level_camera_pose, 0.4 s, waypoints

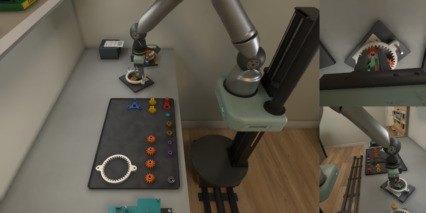R -94 611 859, 0 100 0, -7 0 -100, 24. Base. Camera 662, 0 71 71, 100 -1 0
R477653465500600500493500400024 B500500500

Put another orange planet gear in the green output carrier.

R477650465500600500493500400022
